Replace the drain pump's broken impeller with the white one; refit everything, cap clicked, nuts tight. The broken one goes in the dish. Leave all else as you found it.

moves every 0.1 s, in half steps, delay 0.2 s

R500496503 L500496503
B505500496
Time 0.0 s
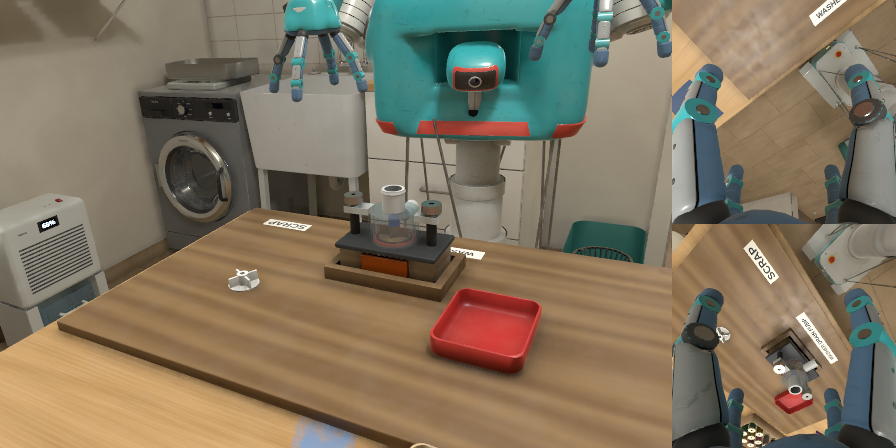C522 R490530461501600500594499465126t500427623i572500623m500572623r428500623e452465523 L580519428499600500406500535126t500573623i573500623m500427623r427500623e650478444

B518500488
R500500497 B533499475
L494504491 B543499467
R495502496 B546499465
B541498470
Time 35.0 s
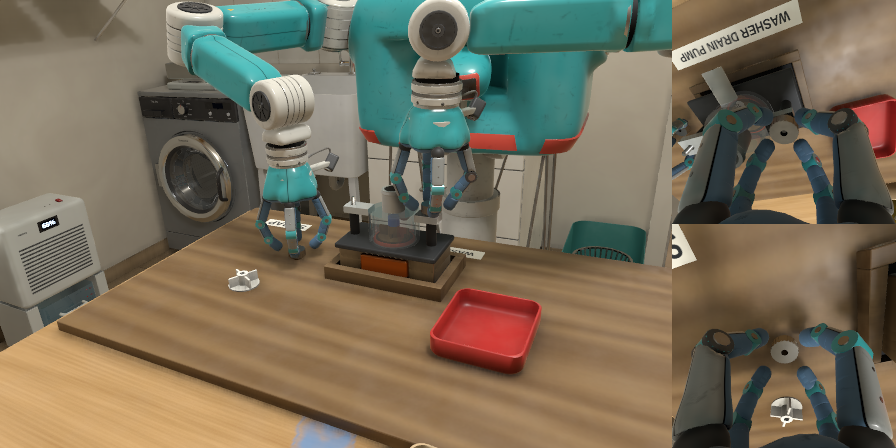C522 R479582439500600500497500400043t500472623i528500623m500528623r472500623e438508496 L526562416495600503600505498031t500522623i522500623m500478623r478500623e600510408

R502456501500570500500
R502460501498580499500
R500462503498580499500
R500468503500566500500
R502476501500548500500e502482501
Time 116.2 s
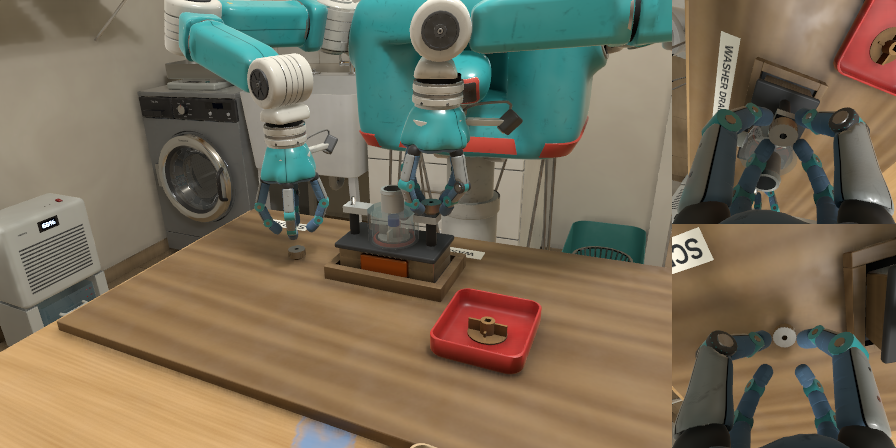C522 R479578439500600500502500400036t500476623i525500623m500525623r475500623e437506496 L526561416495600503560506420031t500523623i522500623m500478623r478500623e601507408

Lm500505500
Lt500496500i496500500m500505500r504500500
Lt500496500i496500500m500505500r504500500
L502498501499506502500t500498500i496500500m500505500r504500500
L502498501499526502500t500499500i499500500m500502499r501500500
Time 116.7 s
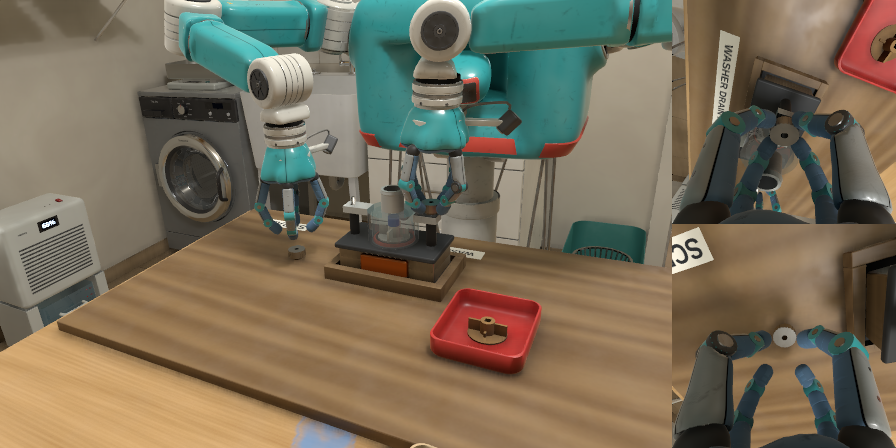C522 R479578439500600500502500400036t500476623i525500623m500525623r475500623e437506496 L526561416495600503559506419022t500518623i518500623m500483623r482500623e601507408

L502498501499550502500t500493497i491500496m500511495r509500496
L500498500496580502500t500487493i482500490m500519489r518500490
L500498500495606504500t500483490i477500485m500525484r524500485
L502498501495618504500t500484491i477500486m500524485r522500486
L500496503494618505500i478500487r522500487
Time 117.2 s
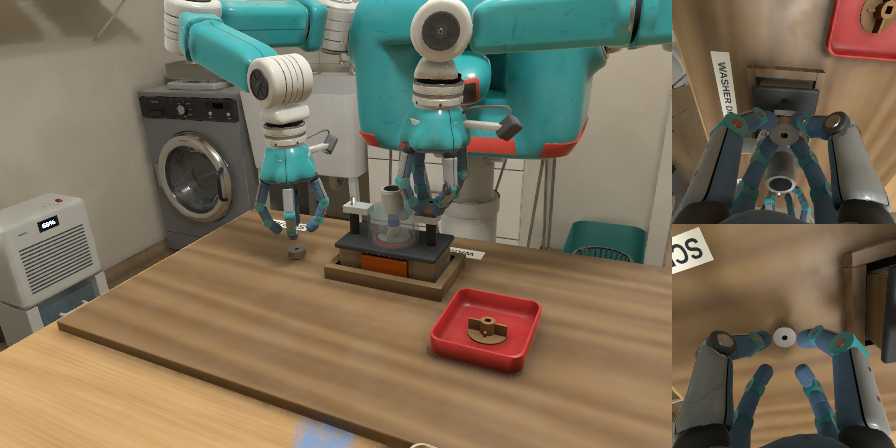C522 R479578439500600500502500400036t500476623i525500623m500525623r475500623e437506496 L526561416494600503516504401019t500517623i516500623m500484623r484500623e601508407

L500496503494618505500t500485492i479500488
L499496502495620504500
L499496502495618504500m500523486
L500496503494618505500
L500496503494620505500
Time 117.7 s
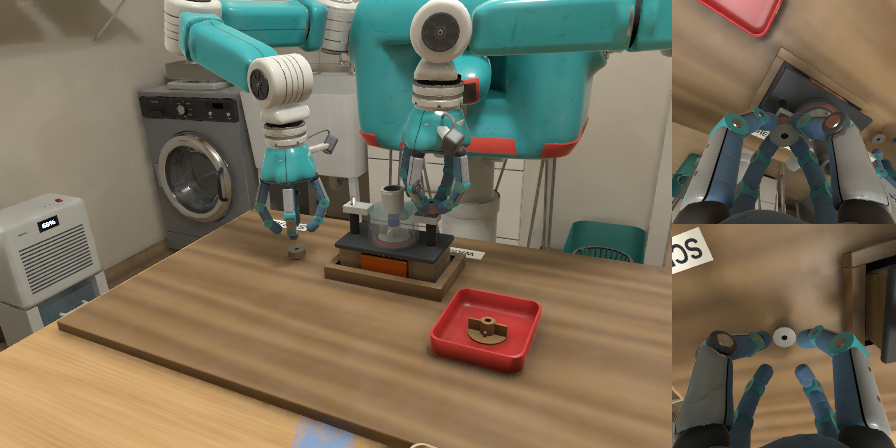C522 R479578439500600500502500400036t500476623i525500623m500525623r475500623e437506496 L526562416495600504418498442018t500516622i516500622m500485622r484500622e600509407

L499496502495618504500
L500496503496618505500
L500496503495620506500
L500496503494620505500
L500496503494618505500
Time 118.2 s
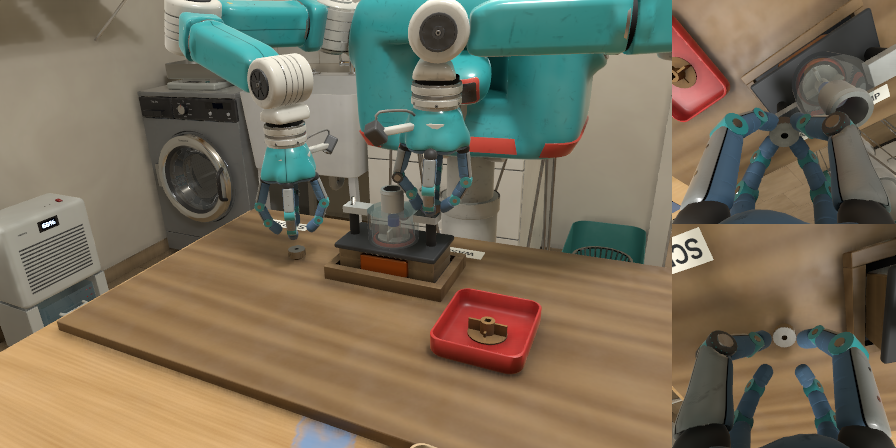C522 R479578439500600500502500400036t500476623i525500623m500525623r475500623e437506496 L526562416495600504412494548018t500517623i516500622m500485622r484500622e601510407

L500496503495620504500
L500496503495620504500
L500496503495620504500
L500496503496620505500
L500498503496620505500
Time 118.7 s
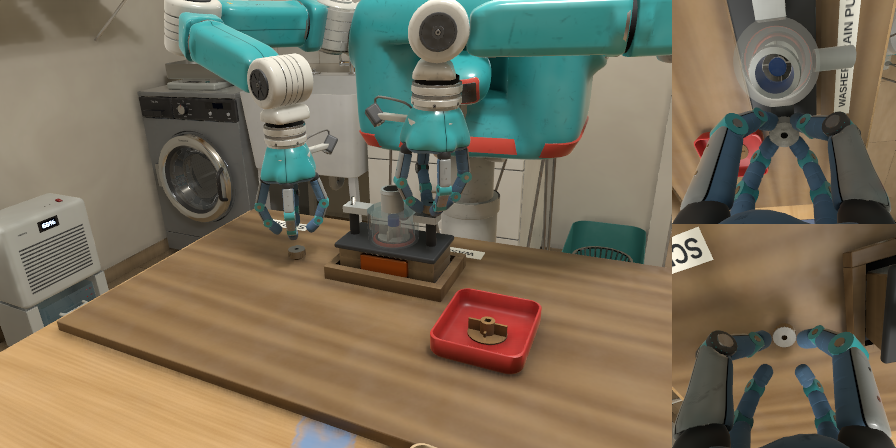C522 R479578439500600500502500400036t500476623i525500623m500525623r475500623e437506496 L526562416496600502504498600018t500517623i516500622m500485622r484500622e600511408

L500496503495618504500
L500496503494618505500
L500498503495614504500
L502496504496594502500
L500496503498568503500
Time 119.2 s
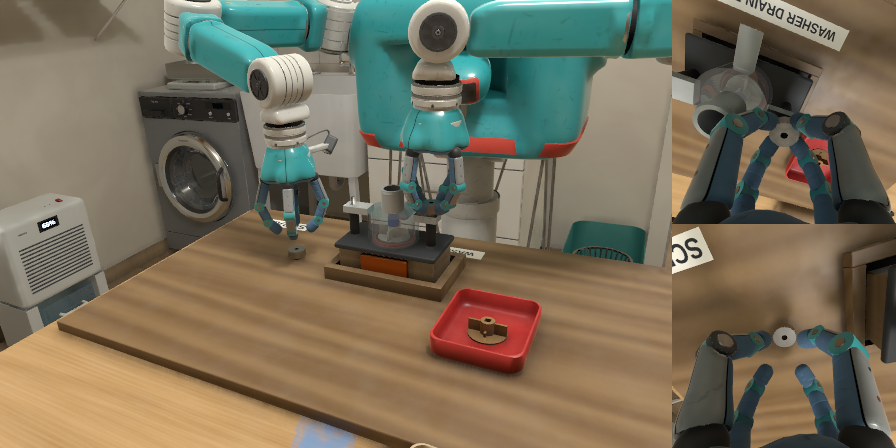C522 R479578439500600500502500400036t500476623i525500623m500525623r475500623e437506496 L526562416495600502591504541018t500516623i516500622m500485622r484500622e600512407

L500496503499538502500
hold
hold
Lt500488494i483500491m500517491r516500492
L502496501502496501500t500496498i494500497m500506497r506500497
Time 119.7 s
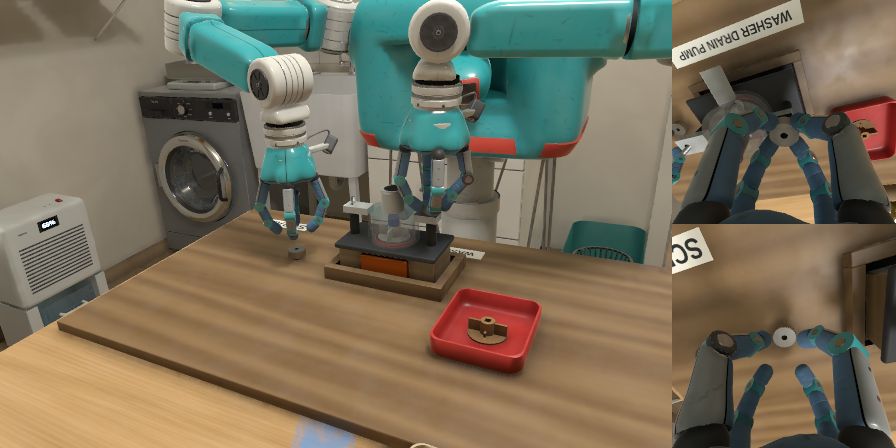C522 R479578439500600500502500400036t500476623i525500623m500525623r475500623e437506496 L526562416495600502600505499018t500516623i516500622m500485622r484500622e600512407

L502492501502474501500t500501500i501500500m500499500r499500500
L500488503501448498500t500502500i502500500m500498500r498500500
L500482503502418497500t500503500i503500500m500497500r497500500
L502482501505394496500t500503500i503500500r497500500
L502488501505384496500
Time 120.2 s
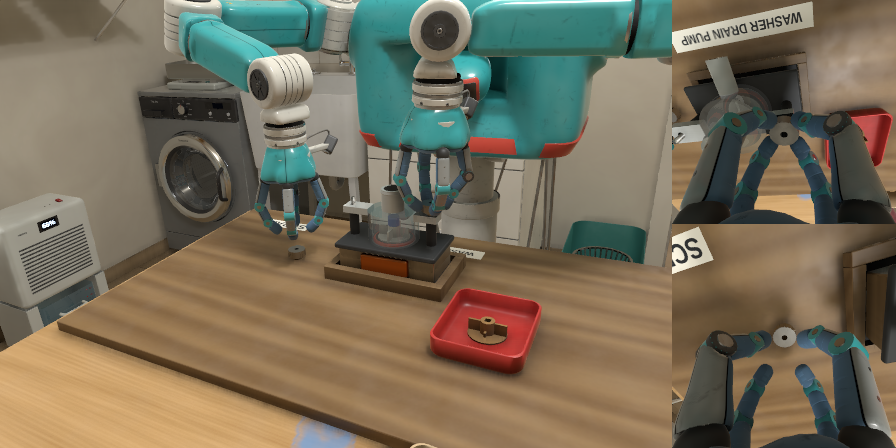C522 R479578439500600500502500400036t500476623i525500623m500525623r475500623e437506496 L526560416495600502596504527023t500519623i518500623m500482623r482500623e600511408

L502494501505382496500t500502500i502500500m500497500r498500500
L502498501505382496500i502500500m500497500r498500500
L502498501505382496500t500501500
L502498501505382496500m500498500
L500498503505380496500
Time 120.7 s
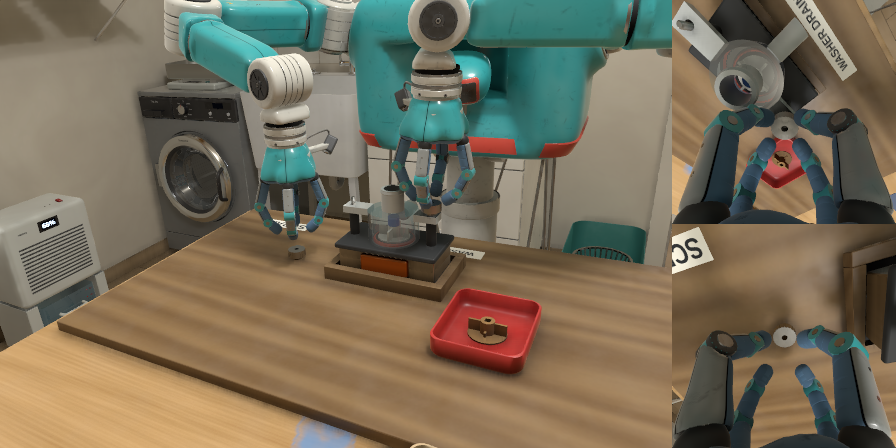C522 R479578439500600500502500400036t500476623i525500623m500525623r475500623e437506496 L526559416495600503521498598029t500522623i521500623m500479623r479500622e600509408

L500496503505380496500i501500500
L502496501505380496500
L502498501505380496500
L500498503505382496500e500492500
L500496503505382496500
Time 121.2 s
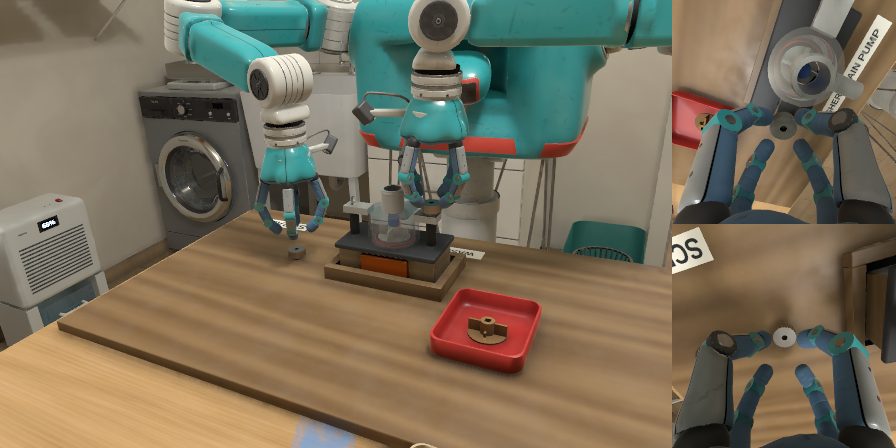C522 R479578439500600500502500400036t500476623i525500623m500525623r475500623e437506496 L526559416495600503421494561031t500522623i523500623m500478623r478500623e601509408

L502496501505382496500
L502496501505382496500
L502498501505380496500
L500498500505382496500
L500498500505382496500
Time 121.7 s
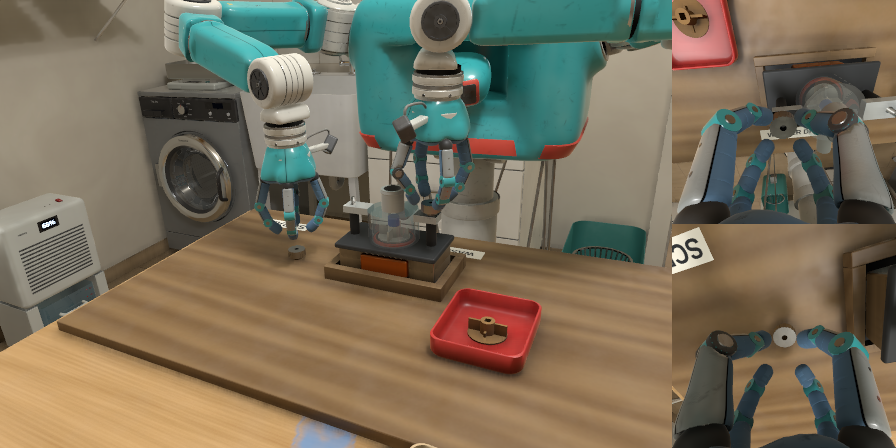C522 R479577439500600500502500400036t500476623i525500623m500525623r475500623e437506496 L526559416495600503410497457031t500522623i523500623m500477623r478500623e601507407

L500496503505380496500
L500498503505380496500
L502504501506380495500
L502510501505386496500
L500510503504406498500
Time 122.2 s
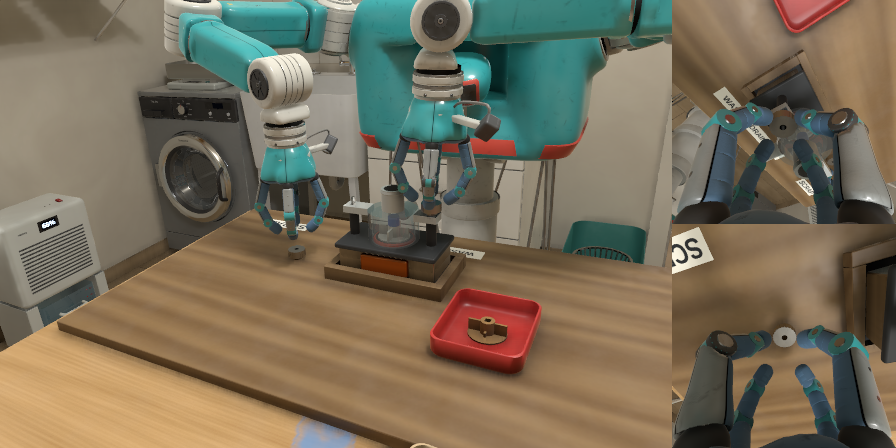C522 R479578439500600500502500400036t500476623i525500623m500525623r475500623e437506496 L526559416494600503499503400031t500522623i523500623m500477623r478500623e601506408

L500508503504432498500
L502504501501464498500
L502500501500488500500
hold
hold
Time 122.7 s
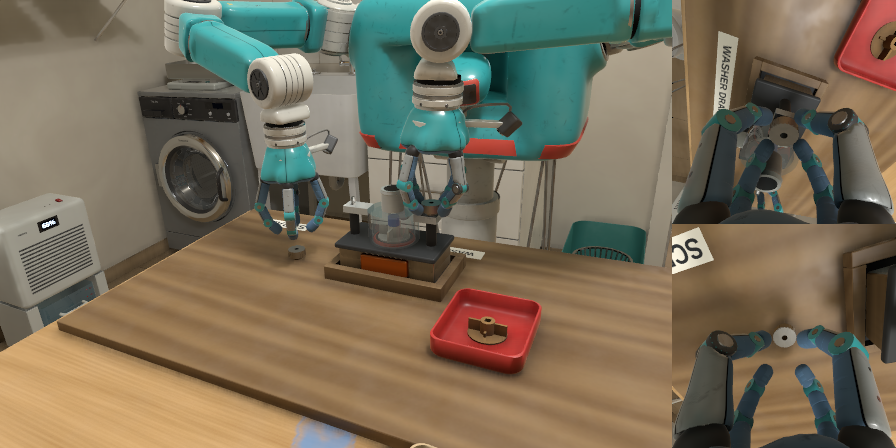C522 R479578439500600500502500400036t500476623i525500623m500525623r475500623e437506496 L526562416494600503559505420031t500522623i523500623m500477623r478500623e601506408

L500496503t500495500i496500500m500505500r504500500
L500494503501502498500
Li496500500
Lt500499500i495500500m500505500r504500500
Lt500501500i495500500m500505500r504500500
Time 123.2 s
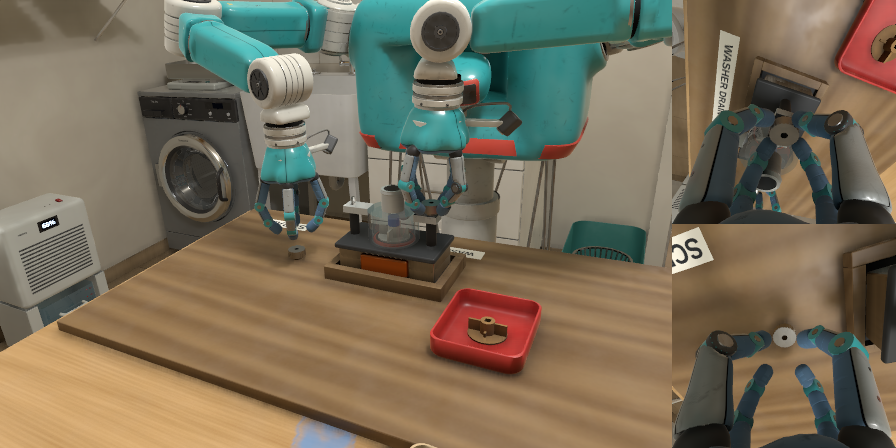C522 R479578439500600500502500400036t500476623i525500623m500525623r475500623e437506496 L526561416495600503559506419024t500519623i520500623m500481623r481500623e601506408

L502498501500506500500i495500500m500501500r499500500
L502498501499524502500t500493497i492500496m500508496r508500496
L502498501497546500500t500486493i483500490m500517490r517500491
L500498500496576502500t500484492i480500488m500521488r521500489
L500496500495598504500t500488495i484500492m500517491r517500492
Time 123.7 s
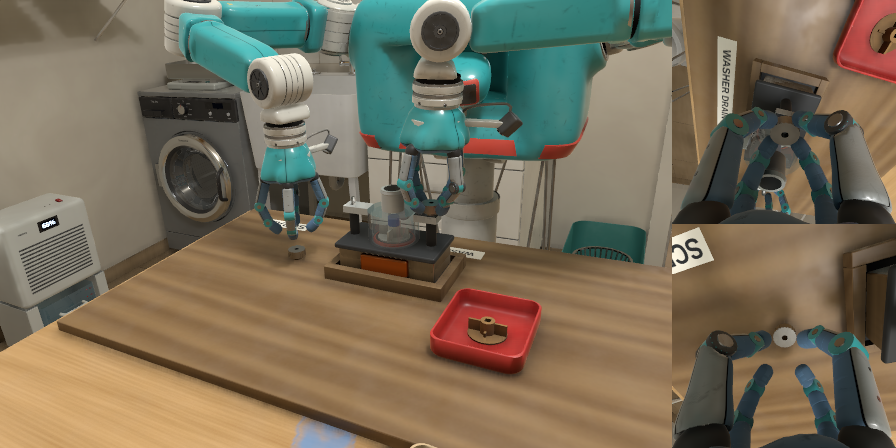C522 R479578439500600500502500400036t500476623i525500623m500525623r475500623e437506496 L526561417495600503548506412022t500519623i517500623m500483623r482500623e601506408

L502496501495608504500t500489495i484500492
L500496503495610504500m500517491r516500492
L500496503496610505500t500488494i484500491r517500491
L500496503496610505500i483500491
L500496503494610505500t500487493i482500490m500519489r518500490
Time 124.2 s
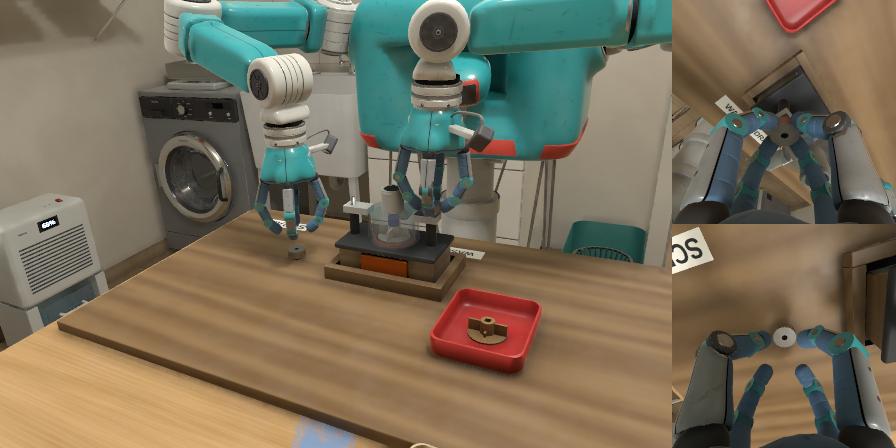C522 R479578439500600500502500400036t500476623i525500623m500525623r475500623e437506496 L526562416495600503450501414020t500517623i516500622m500484623r483500622e601508408

L500496503494610505500t500486493r519500489
L500496503495608504500t500485492i480500488m500520488r520500488
L499496502495608504500r521500488e499494502
Re500500500 L499496502495610504500m500521488
L500496503495610506500t500484491i479499488
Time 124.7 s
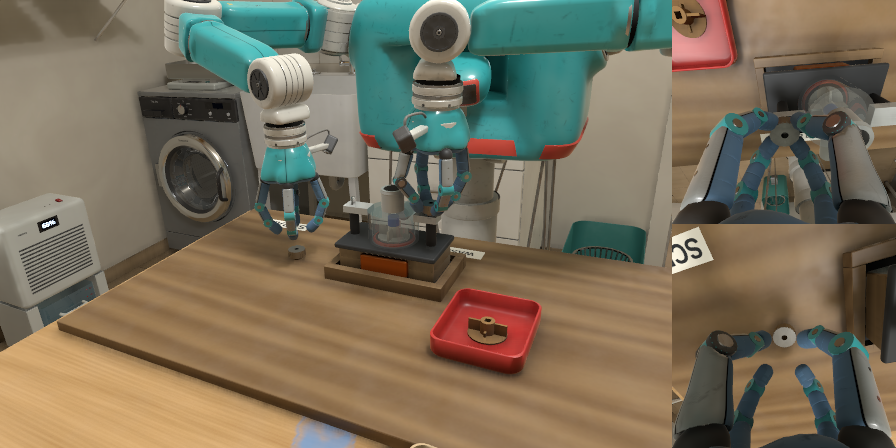C522 R479577439500600500502500400036t500476623i525500623m500525623r475500623e437505496 L526562416496600503400496498019t500517623i516500622m500484622r483500622e601508408

L500496503496610505500i478499487r522499487
L500496503495612504500i478499487
L499496504494610505500
L499496504495610504500
L500496503495610504500
